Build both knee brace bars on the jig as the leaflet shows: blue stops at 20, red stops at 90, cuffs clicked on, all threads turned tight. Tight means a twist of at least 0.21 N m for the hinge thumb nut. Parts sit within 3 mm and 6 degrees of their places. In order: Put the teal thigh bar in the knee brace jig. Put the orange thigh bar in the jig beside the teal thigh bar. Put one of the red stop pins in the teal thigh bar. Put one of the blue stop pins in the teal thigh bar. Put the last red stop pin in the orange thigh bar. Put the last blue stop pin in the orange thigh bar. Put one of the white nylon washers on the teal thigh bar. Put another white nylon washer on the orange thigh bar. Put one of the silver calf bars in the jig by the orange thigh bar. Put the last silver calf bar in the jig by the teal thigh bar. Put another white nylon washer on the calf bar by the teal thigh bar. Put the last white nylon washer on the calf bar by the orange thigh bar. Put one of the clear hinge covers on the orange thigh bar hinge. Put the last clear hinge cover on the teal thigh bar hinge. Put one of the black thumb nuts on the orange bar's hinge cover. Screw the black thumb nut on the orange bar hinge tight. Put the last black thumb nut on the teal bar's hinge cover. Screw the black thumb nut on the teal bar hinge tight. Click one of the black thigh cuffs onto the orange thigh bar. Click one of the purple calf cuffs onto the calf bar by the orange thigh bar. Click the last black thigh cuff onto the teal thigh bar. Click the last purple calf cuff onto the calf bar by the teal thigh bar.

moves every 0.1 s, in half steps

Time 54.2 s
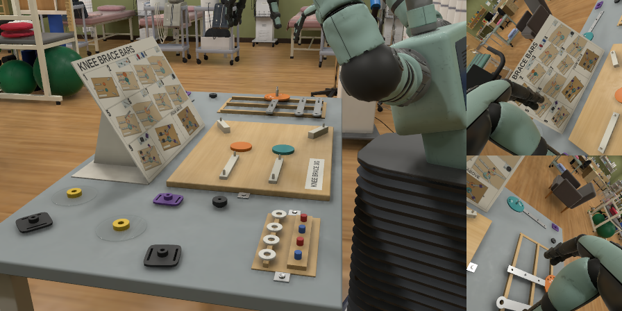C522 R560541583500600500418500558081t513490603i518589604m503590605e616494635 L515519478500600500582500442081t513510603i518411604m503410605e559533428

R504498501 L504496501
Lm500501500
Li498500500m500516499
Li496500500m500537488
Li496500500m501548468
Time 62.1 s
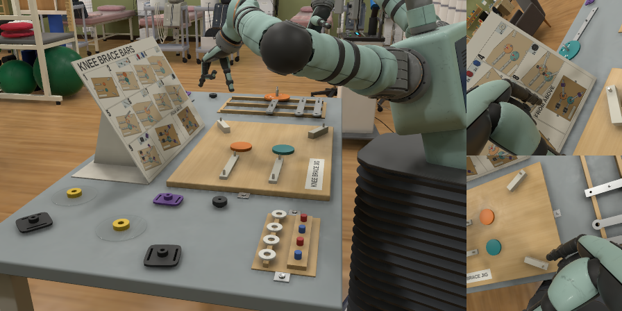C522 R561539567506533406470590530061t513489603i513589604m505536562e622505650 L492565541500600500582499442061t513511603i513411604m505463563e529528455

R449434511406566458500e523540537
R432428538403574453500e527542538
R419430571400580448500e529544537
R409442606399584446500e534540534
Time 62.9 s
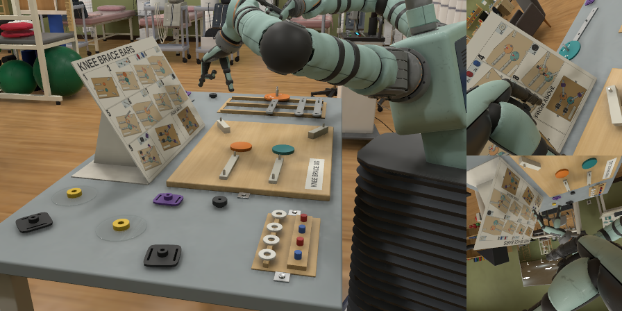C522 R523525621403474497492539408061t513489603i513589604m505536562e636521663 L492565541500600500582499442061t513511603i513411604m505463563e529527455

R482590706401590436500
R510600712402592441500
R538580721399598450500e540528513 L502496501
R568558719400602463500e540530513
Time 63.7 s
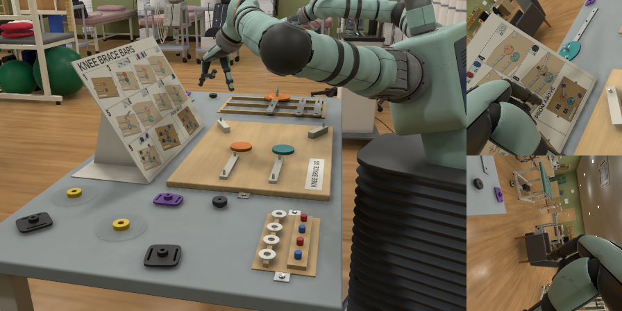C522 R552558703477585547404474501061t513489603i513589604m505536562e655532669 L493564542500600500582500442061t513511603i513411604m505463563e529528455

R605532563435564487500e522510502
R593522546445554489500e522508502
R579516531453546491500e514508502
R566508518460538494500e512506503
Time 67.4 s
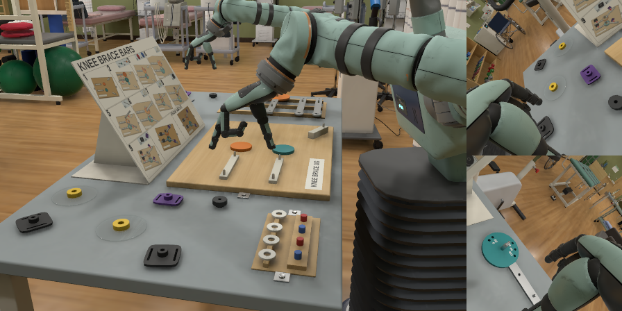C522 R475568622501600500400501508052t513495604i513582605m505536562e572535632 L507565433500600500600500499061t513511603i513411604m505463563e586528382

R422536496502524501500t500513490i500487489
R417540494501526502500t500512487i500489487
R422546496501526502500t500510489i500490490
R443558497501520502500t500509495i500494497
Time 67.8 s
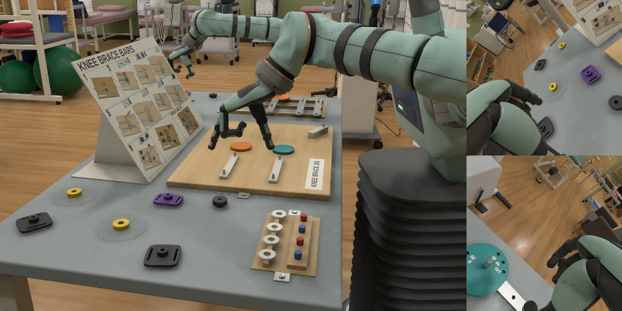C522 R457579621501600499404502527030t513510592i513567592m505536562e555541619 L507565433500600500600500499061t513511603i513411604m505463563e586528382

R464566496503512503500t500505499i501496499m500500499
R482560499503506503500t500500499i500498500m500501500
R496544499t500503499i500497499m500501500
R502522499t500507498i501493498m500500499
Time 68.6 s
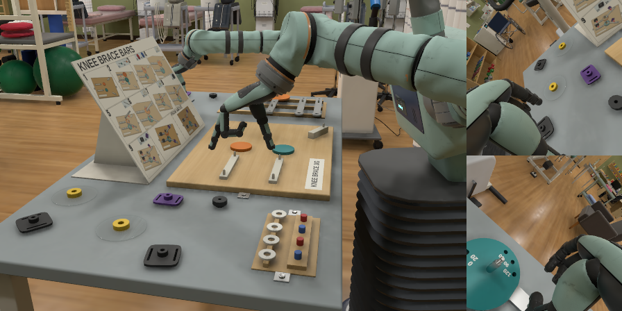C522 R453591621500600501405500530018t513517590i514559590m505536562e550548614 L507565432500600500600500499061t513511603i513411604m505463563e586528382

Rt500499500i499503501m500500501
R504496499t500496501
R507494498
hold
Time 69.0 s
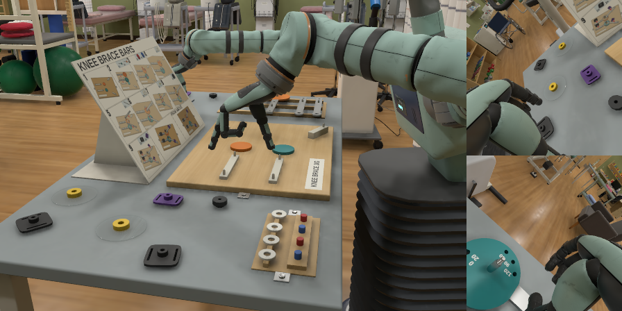C522 R454591621500600500405500530021t513516590i514562591m505536563e551548615 L507565433500600500600500499061t513511603i513411604m505463563e586528382

hold
R502496501
hold
R504504499
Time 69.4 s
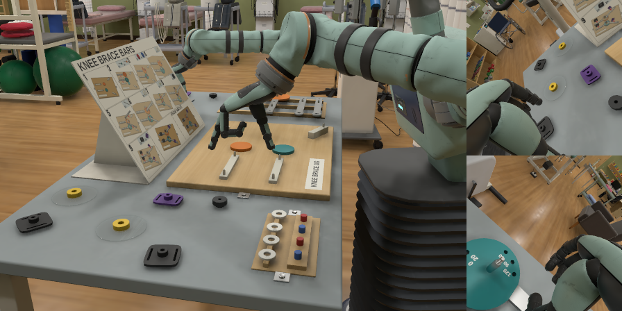C522 R454591621500600500405500530021t513516590i514562591m505536563e551548615 L507565433500600500600500499061t513511603i513411604m505463563e586528382

R504524501
R503540503498502499500
R503546503
R503544503
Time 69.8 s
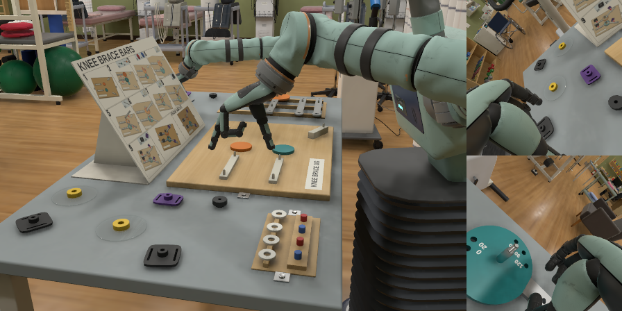C522 R454601622501600500405501531021t513516590i514562591m505536563e550552614 L507565433500600500600500499061t513511603i513411604m505463563e586528382

R504534501
R504522499
R504508499
hold
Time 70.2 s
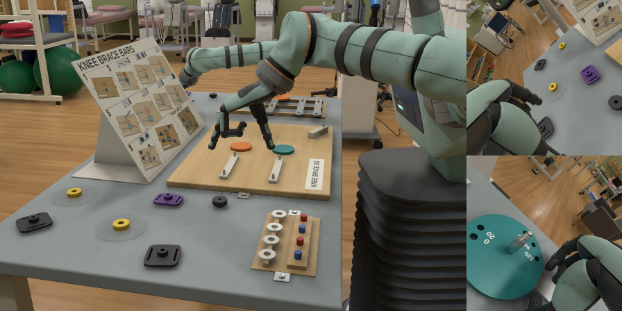C522 R454605622500600500405501531021t513516590i514562591m505536563e550555614 L507565433500600500600500499061t513511603i513411604m505463563e586528382

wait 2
R504500501
R504504501
R502504499
R504506499i500501501
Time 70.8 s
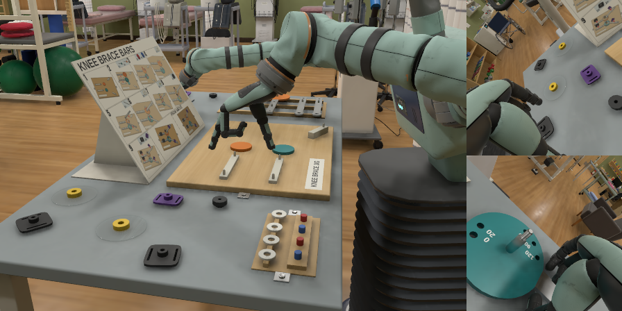C522 R454606622500600500405500531021t513516590i514562591m505536563e550555614 L508565432500600500600500499061t513511603i513411604m505463563e586528382

hold
R502506499500500500500t500501500i500499501
Rt501505500i501496501
Ri500496501
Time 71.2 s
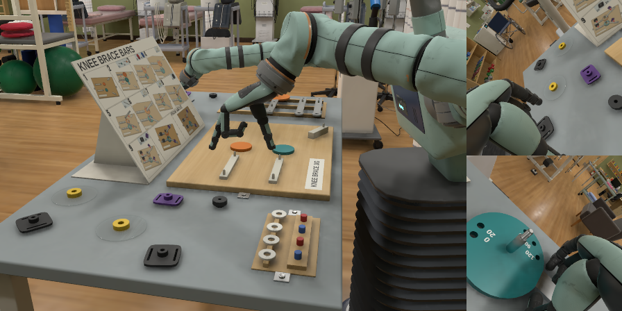C522 R454606622499600500405500531019t514518590i514561590m505536563e550555614 L508565432500600500600500499061t513511603i513411604m505463563e586528382

hold
R504506499i500496501
Ri500496501
Rt500502501
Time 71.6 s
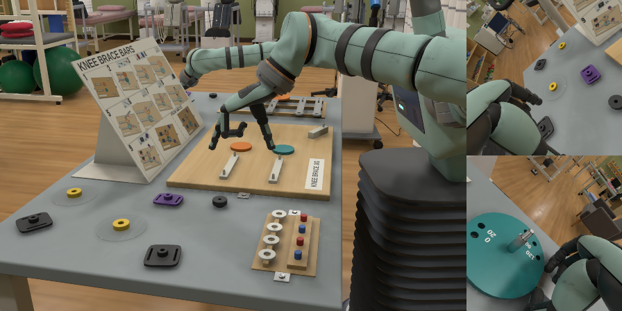C522 R454606622500600500405500531014t514521590i514557590m505536563e550555614 L508565432500600500600500499061t513511603i513411604m505463563e586528382

Rt500502501i500496501
Rt500503501i500496501
Rt501503500
R502508501t501503500i500500501
Rt500503499i500497499m500500499
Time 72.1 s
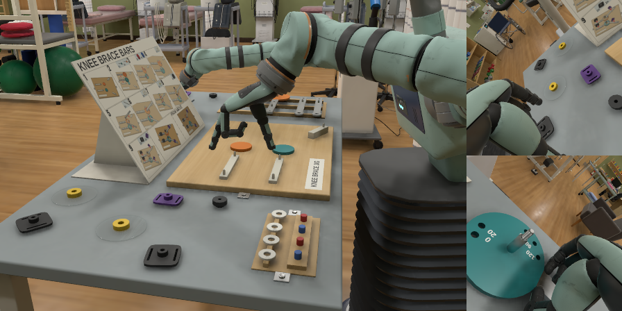C522 R454606622500600500405500531010t514523590i515555590m505536562e550555614 L508565432500600500600500499061t513511603i513411604m505463563e586528382

Rt501508497i501492497m500500498
R502506501t502514495i503487494m500500497
Rm500500497
Rt501514495i502486494m500500497
R502506499m500500497
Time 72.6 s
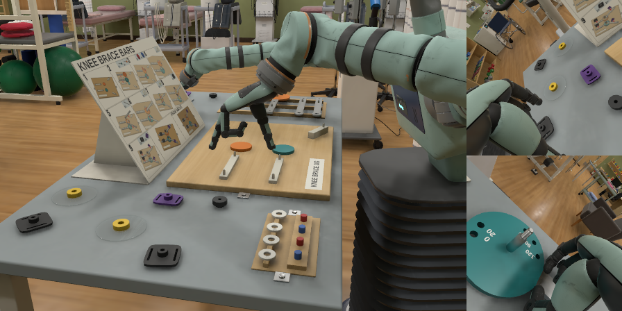C522 R454606622500600500405500531009t514524590i515554590m505536559e550555613 L508565432500600500600500499061t513511603i513411604m505463563e586528382

hold
Rt502514494m500500497
hold
hold
R502494501m500500498
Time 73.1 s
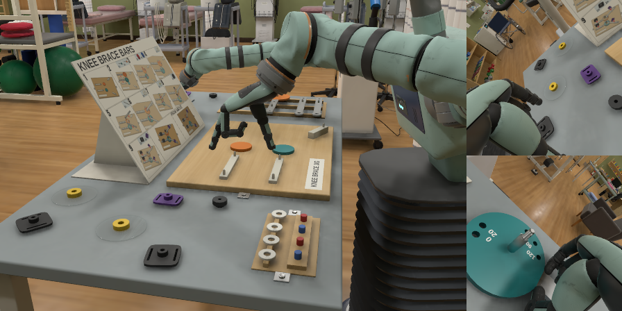C522 R454606622500600500405500531009t514524590i515554591m505536555e550555613 L508565432500600500600500499061t513511603i513411604m505463563e586528382

R502490501
R502482499
R506476500m500501499
R506474500
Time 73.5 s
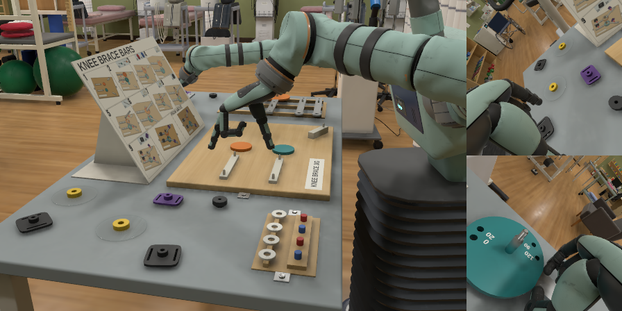C522 R454603622500600500405500531009t514524591i515554591m505537554e550554614 L507565433500600500600500499061t513511603i513411604m505463563e586528382

R505472497
R502464499
R502452499
R504436499
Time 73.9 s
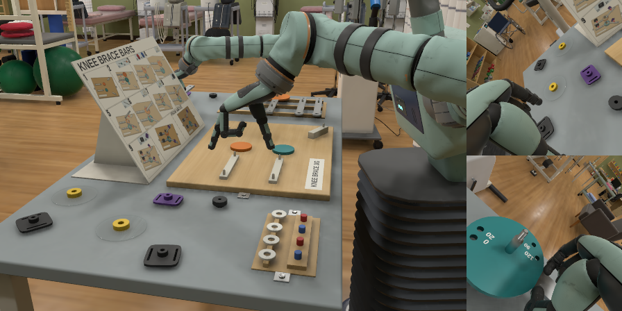C522 R454595622500600500405500531010t514524591i515554591m505537553e551551615 L507565433500600500600500499061t513511603i513411604m505463563e586528382

R507426498
R518432496
R529442493
R546458490
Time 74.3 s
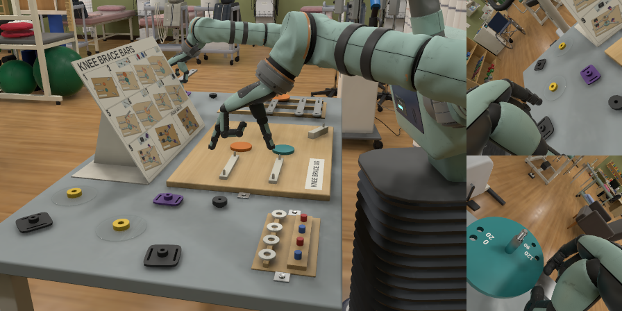C522 R458581621500600500405500531010t514524591i515554591m505537553e554544618 L507565432500600500600500499061t513511603i513411604m505463563e586528382

R562474486
R571486482498496499500e556478546
R574494478498492499500e555478542
R564498476499486498500e542488530
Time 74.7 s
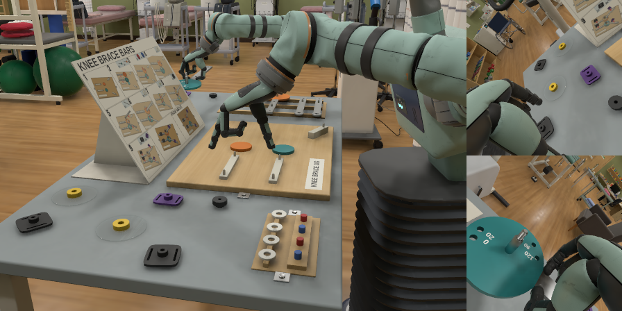C522 R473579617499600500404499527010t514524591i515554591m505537553e567539629 L508565433500600500600500499061t513511603i513411604m505463563e586528382

R548500474499482498500
R541498470499476498500
R542498466499470498500
R545498462498466499500
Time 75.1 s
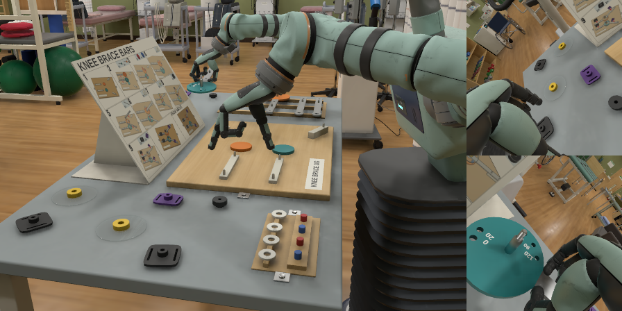C522 R482579610500600500400500508010t514524591i515554591m505537553e575538634 L507565433500600500600500499061t513511603i513411604m505463563e586528382

R549496457498462499500
R550498453501462498500
R551498449501462498500
R551498435498462499500
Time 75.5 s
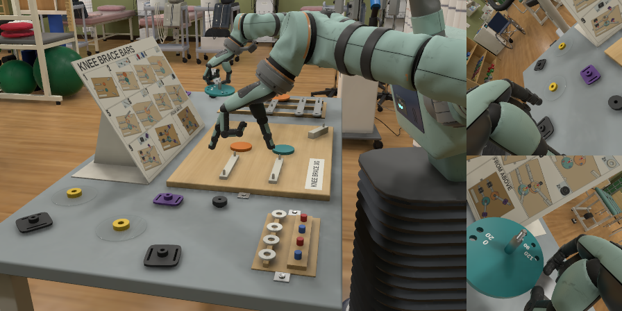C522 R493579599500600501402500479010t514524591i515554591m505537553e582536637 L507565433500600500600500499061t513511603i513411604m505463563e586528382

R552498421498464499500
R553498411499468498500
R549498403499472498500
R547498403498474499500
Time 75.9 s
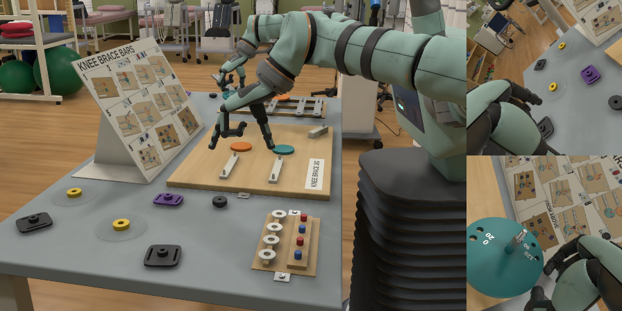C522 R504579579500600501410500457010t514524591i515554591m505537553e582535637 L507565433500600500600500499061t513511603i513411604m505463563e586528382

R545498400498476499500
R546496398499476498500
R545496400498476499500
R547498401498476499500e451506474
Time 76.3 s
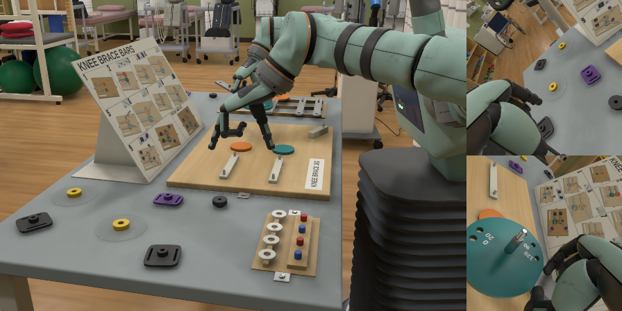C522 R513579557500600500419500442010t514524591i515554591m505537553e574538634 L507565433500600500600500499061t513511603i513411604m505463563e586528382

R547498403498476499500
R544496404500476500500
R543496408500478500500
R538498421498480499500
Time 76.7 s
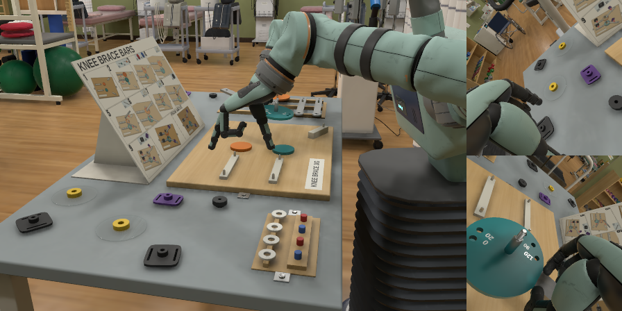C522 R523579536500600501430500428010t514524591i515554591m505537553e561539625 L507565432500600500600500499061t513511603i513411604m505463563e586528382

R532502436498484499500
R525512453498488499500
R517526469498492499500
R510544484
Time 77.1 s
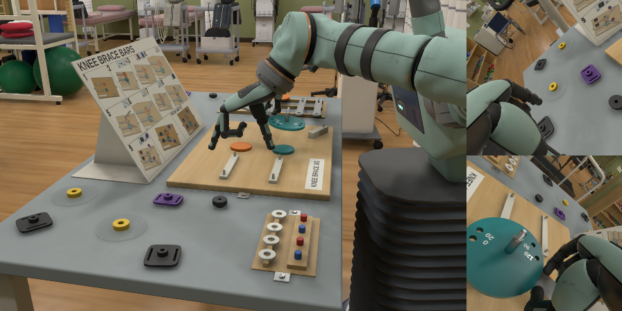C522 R527584527500600500436500423010t514524591i515554591m505537553e554542618 L507565432500600500600500499061t513511603i513411604m505463563e586528382

R506558493500498500500
R502554501500498500500
R502544501
R504532501
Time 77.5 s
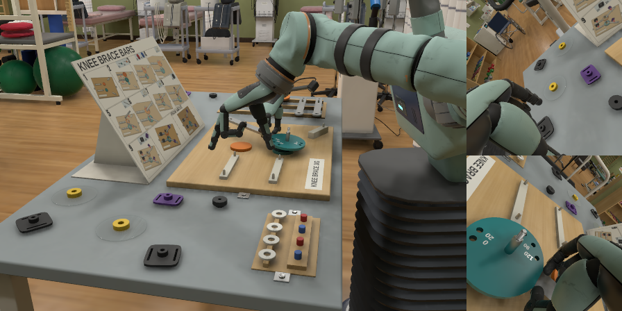C522 R527596526500600500437500422010t514523591i515554591m505537553e553550618 L507565432500600500600500499061t513511603i513411604m505463563e586528382

R503522503
R502518501
R502518501t500511495i502489495
R502510501t500504499i501496499
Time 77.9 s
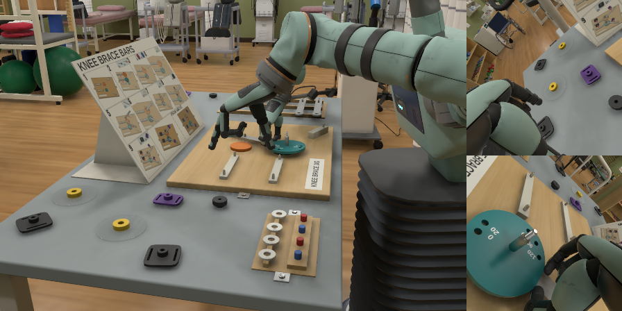C522 R527600526500600500437500422010t514524591i515554591m505537553e553554618 L507565432500600500600500499061t513511603i513411604m505463563e586528382

Rt500499500i500501500
Rt500498500
Rt500497500i500502500
Rt500497500i500503500
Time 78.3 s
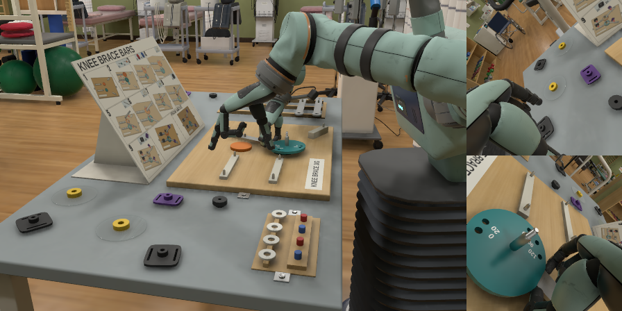C522 R527601526500600500437500422013t514521591i515555591m505537553e553554618 L507565432500600500600500499061t513511603i513411604m505463563e586528382

Rt499494501i499507500m500500501
Rt499494500i499508500m500499505
Rm500500505
Rm500500505
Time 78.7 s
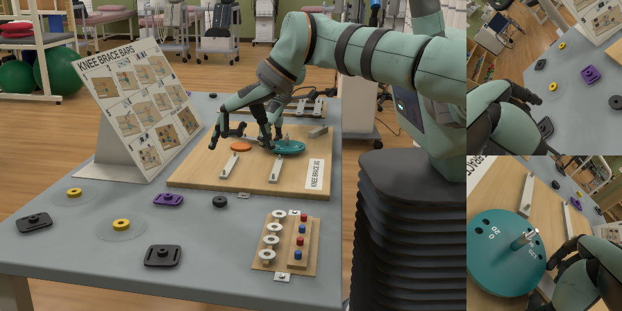C522 R527601526500600500437500422022t513515591i514563591m505537558e553554618 L507565432500600500600500499061t513511603i513411604m505463563e586528382

R501494502m500500505
R501474502
R502452501
R502432499
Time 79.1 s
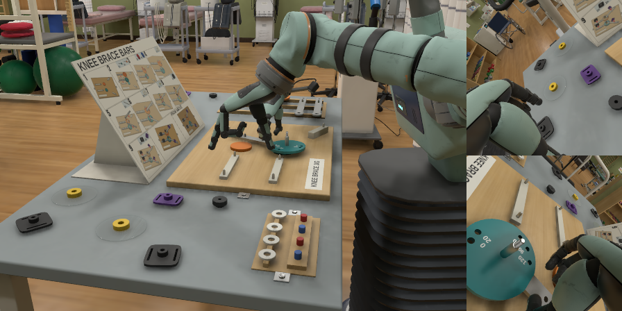C522 R527594526500600500437500422023t513515591i514564591m505537562e553551618 L507565432500600500600500499061t513511603i513411604m505463563e586528382

R502422501m500500501
R502434501
R502452501
R501474502
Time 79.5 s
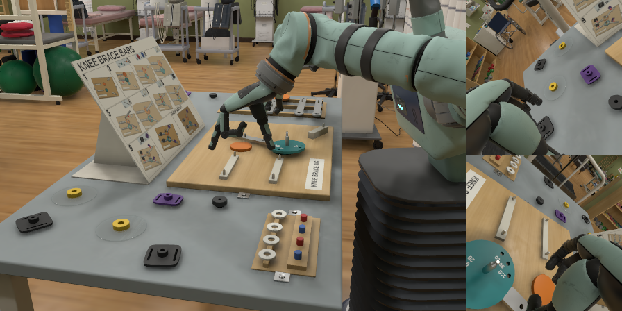C522 R527581526500600500437500422023t513515591i514564591m505536562e553541618 L507565432500600500600500499061t513511603i513411604m505463563e586528382

R502490501
R502496501
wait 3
R501498502
hold
R501498502
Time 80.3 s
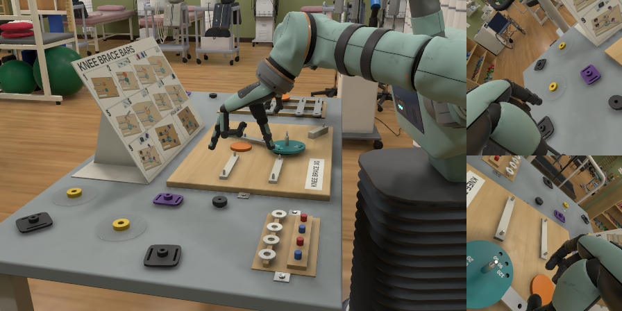C522 R527581526500600500437500422023t513515591i514564591m505536562e554541618 L507565432500600500600500499061t513511603i513411604m505463563e586528382

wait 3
Lm500500503
Li502500500m499499517
Li504500500m498482535
Lm498454538
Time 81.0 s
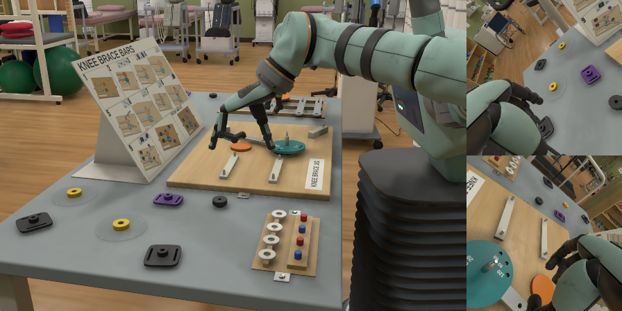C522 R527581526500600500437500422023t513515591i514564591m505536562e554541618 L507565432500600500600500499064t513511603i516412604m504458588e586528382

Li503499500m499454526
Lm500466509
Lm500483500
Lm500491500
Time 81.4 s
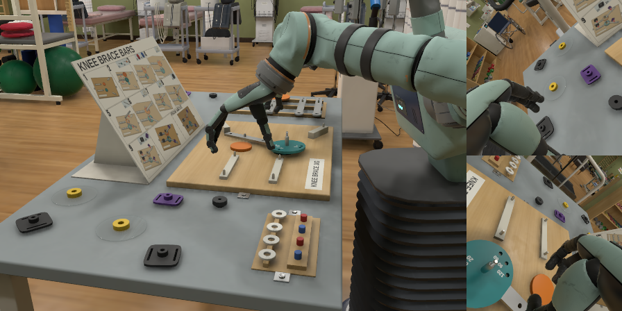C522 R527581526500600500437500422023t513515591i514564591m505536562e554541618 L507565432500600500600500499081t513511603i518410604m503414605e586528382

R503498505 L503496503500502500500t500498501i500506501m500504500
R505496526500506500500t500502499i500497499m500500499 L505498514500510500500t500492501i500512501m500512500
R507494552500510500500t500501500i500499500m500501500 L507502529500518500500t500489501i500514501m500512500
R508492579500514500500t500503499i500497499m500500499 L511502544500528500500t500488501i500512500m500511500
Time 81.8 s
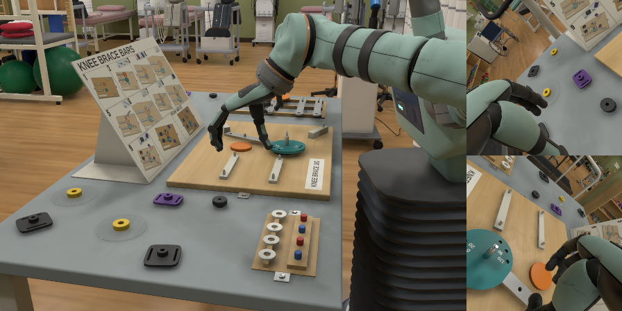C522 R528581534500600500433500426021t513516590i514562591m505537562e558540623 L508565437500600500599500488068t513504604i518423605m503424605e585528382

R509492598500518500500t500500501i500500501m500500501 L513502553500534500500i500512500m500512500
R509492604500522500500 L514504556501536498500t500494499i500512500m500512500
R509492606500522500500t500499500 L512506555501538498500t500496498i500505500m500505500
R509492606502520499500i500501500 L512506555500538500500t500493499i500505500m500505500
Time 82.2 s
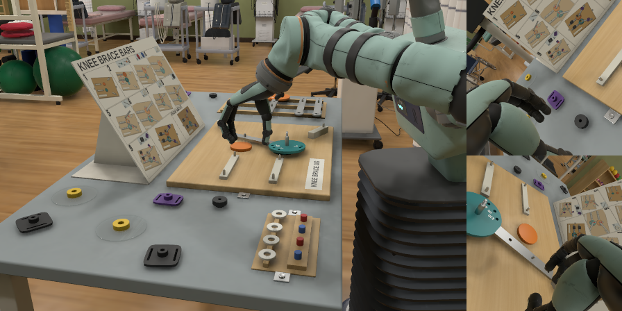C522 R530580557500600499422499438021t513516591i514562592m505537563e581534636 L511567449501600500592499461047t513494605i518434605m503435605e580530383

R509492604502520499500 L512506555501538498500t500489500i500503500
R509490606500522500500 L512506555501538498500t500496500i500504499
R509490606500522500500 L512504555502538499500t501485498i500512498m500506498
R511492604502520499500 L512504555502538499500t500498500i500501500m500500499
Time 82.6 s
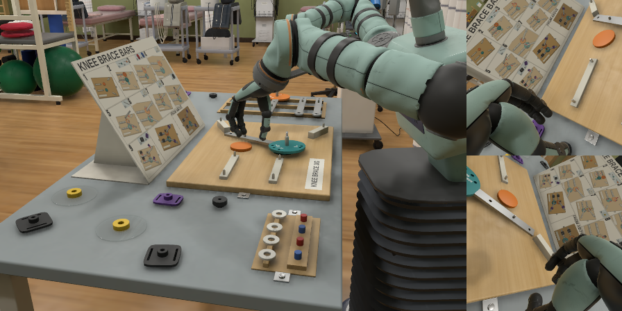C522 R531578581500600499413500451021t513516590i514563592m505537563e606524639 L513569462502600500576498436030t513483604i518442604m503440605e573533386

R509492604502520499500 L512506555500538500500t500492499i500504500m500502499
R509492604500520500500e563478488 L513506553500538500500t499502501i500494501m500497501
R509490604502522501500e553486489 L513504553501538498500
R511490604502522499500e542490489 L512504555501536498500
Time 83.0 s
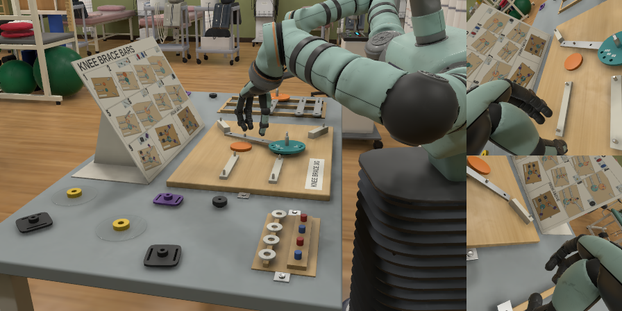C522 R533577605500600500406500466021t513516590i514563592m505537563e622518636 L515570474503600499554497416033t513483605i518438605m503438605e564537391

R509492604501520498500 L512506555502536499500
R509492600502520501500 L512506555502538501500
R508492593502520501500 L512506555500538500500
R509492575502516501500 L513506553501538498500
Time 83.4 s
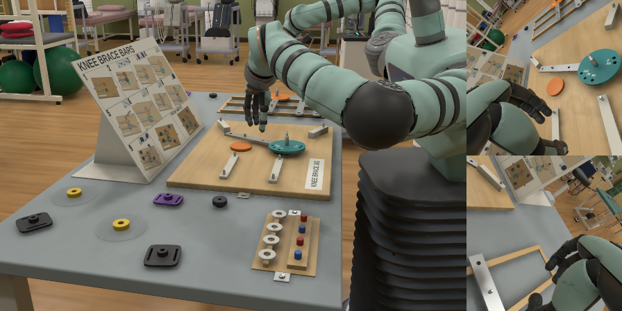C522 R534576626500600499402500480021t513516590i514563592m505537563e629517634 L518573486503600498527497404034t513484605i518437605m503437605e554542399

R507494552502510501500 L513506553501538498500
R503494526 L513504553502538501500
R502496507 L513504553502536501500
L513506553500536500500
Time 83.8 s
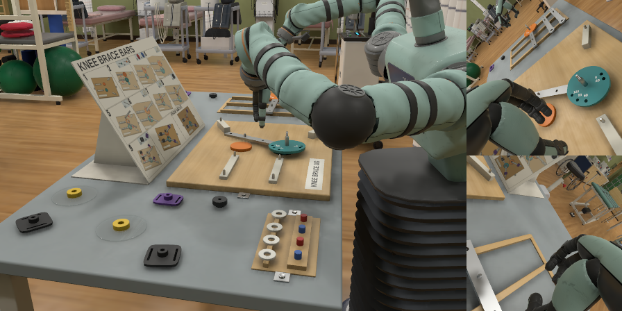C522 R535575632500600500401500483021t513516590i514563592m505537563e629517634 L520574499503600497498497400034t513484605i518437605m503437605e545546410

L513506553500538500500
R502496499500502500500 L513504553501538498500
L513504553501536498500
L513506553502536501500
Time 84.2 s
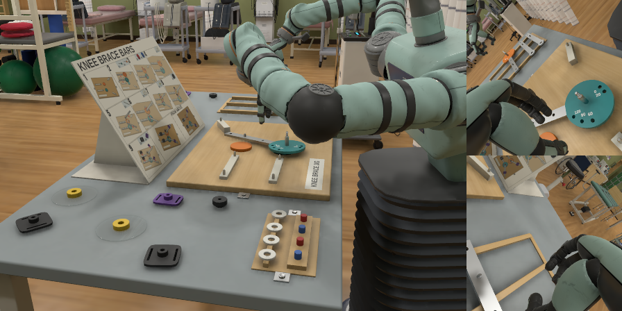C522 R535575632500600500401500484021t513516590i514563592m505537563e630517633 L522576511504600496469498405034t513484605i518437605m503437605e538549424

R503496497 L513506553502538501500
L515504552500538500500
L513506551500536500500
L511508544502530501500
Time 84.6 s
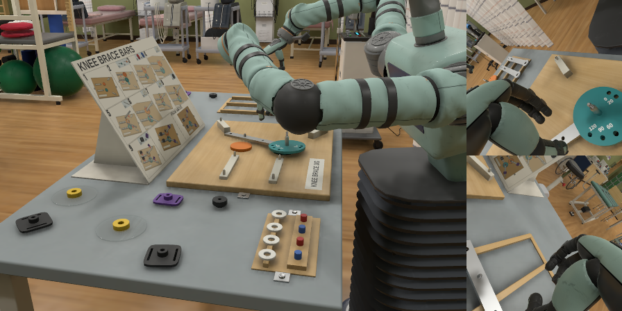C522 R535575632500600500401500484021t513516590i514563592m505537563e630516633 L525578523503600496443498418034t513484605i518437605m503437605e534550440

L510514534502524501500
L506524518500514500500
L504532507500506500500
L504520501
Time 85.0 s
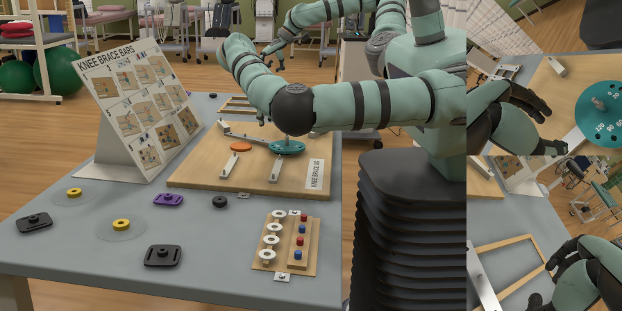C522 R535575631500600500401500484021t513516590i514563592m505537563e630516633 L525584528503600495436499423034t513484605i518437605m503437605e533554447

L502504499
hold
hold
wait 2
R501496496 L502498494
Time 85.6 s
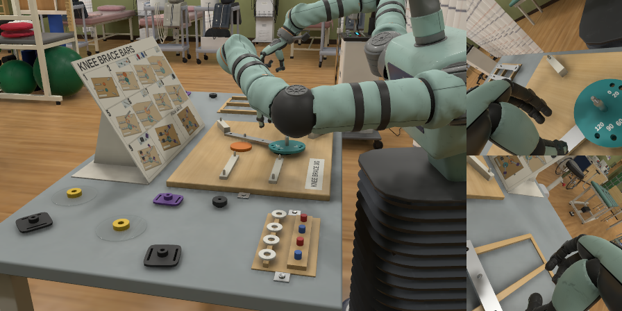C522 R535575631500600500401500484021t513516590i514563592m505537563e630516633 L525585528503600496436499423034t513484605i518437605m503437605e533554447

hold
R501496496
hold
hold
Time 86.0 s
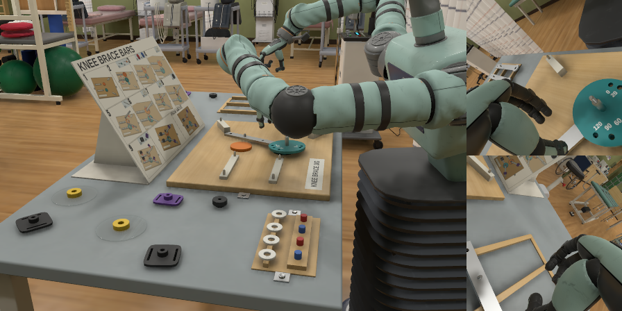C522 R535575631500600500401500484021t513516590i514563592m505537563e629516633 L525585527503600496436499423034t513484605i518437605m503437605e533555447

L502514499
L502532499500502500500
L504542499
L504542501
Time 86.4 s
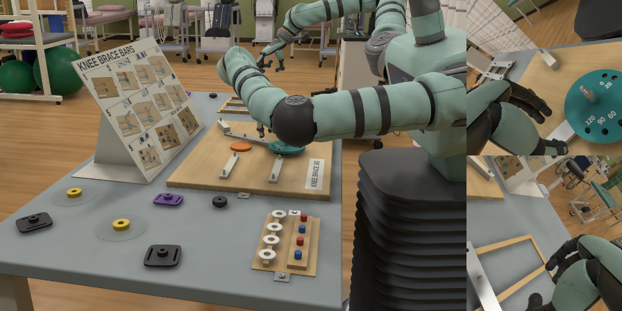C522 R535575631500600500401500484021t513516590i514563592m505537563e629516633 L526592527503600495435499424034t513484605i518437605m503437605e534559447

L502536501499500502500
L502526499
L503514497
hold
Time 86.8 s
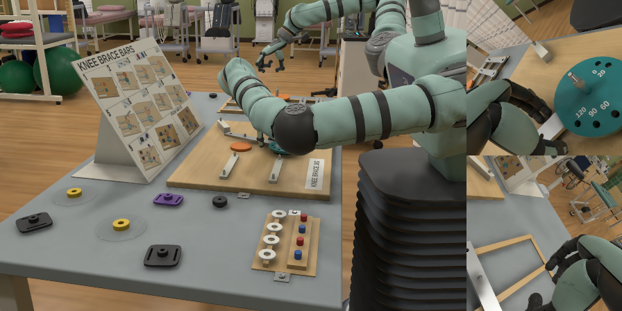C522 R535575631500600500401500484021t513516590i514563592m505537563e629516633 L526598527503600495435498424034t513484605i518437605m503437605e534563447

hold
Lt500495500i500502500m500503500
Lt500493500i500505500m500505500
hold
Lt500494500i500505500m500505500
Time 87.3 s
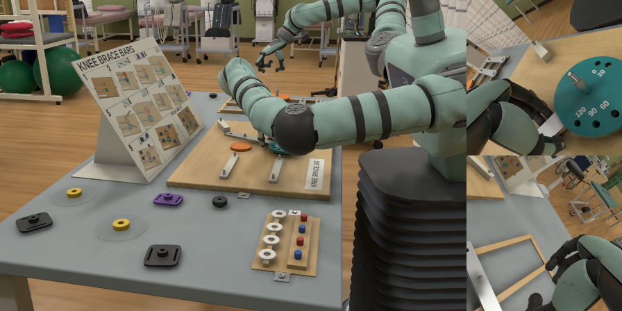C522 R535575631500600500401500484021t513516590i514563592m505537563e629516633 L526598527502600495435498424024t513478605i518441605m503442605e534563447

Lt500495500i500505500m500505500
Lt500495500i500505500m500505500
Lt500500499i500503500m500500499
Lt501490497i500505499m500502499
